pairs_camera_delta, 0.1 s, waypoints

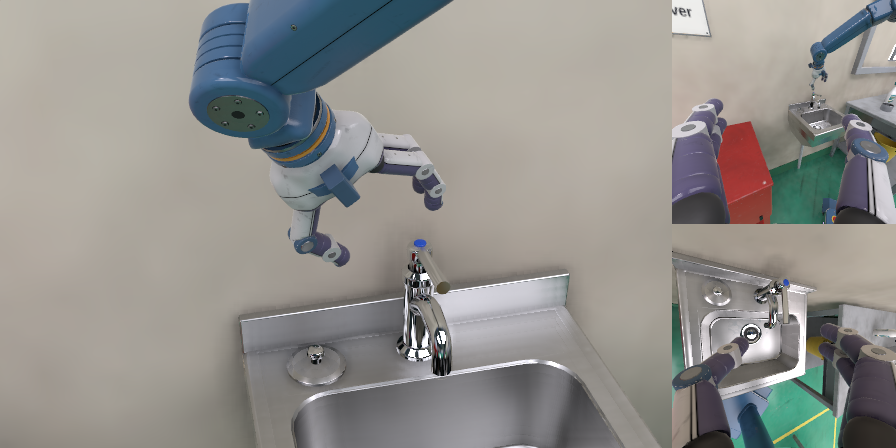R 40 -3 801, 44 44 78, 80 -59 -12, 79, tips 0 -49 145, 12 48 147, -12 48 147. L -353 206 252, 25 -47 85, 97 11 -22, 126, tips 0 75 145, 12 -74 147, -12 -74 147. Camera 1552, -3 -84 -54

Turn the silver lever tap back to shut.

done
